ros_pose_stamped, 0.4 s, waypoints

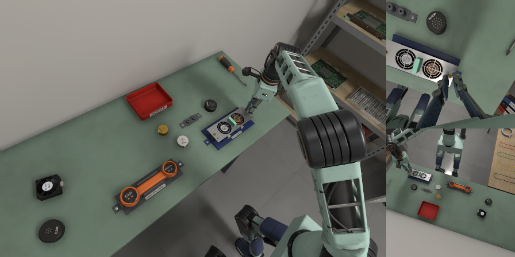R 486 -275 57, 1 0 -100, 50 -87 0, 14. Base. Camera 366 335 722, 27 -47 -84, -71 -68 15
pose: {position: {x: 0.4857, y: -0.2748, z: 0.0565}, orientation: {x: 0.967, y: 0.256, z: 0.003, w: 0.001}}
gripper: {position: 0.0139}
base: {forward: 0.0000, left: 0.0000, turn_left: 0.000}

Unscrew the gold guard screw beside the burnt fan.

pose: {position: {x: 0.4857, y: -0.2710, z: 0.0562}, orientation: {x: 0.976, y: -0.216, z: 0.004, w: 0.001}}
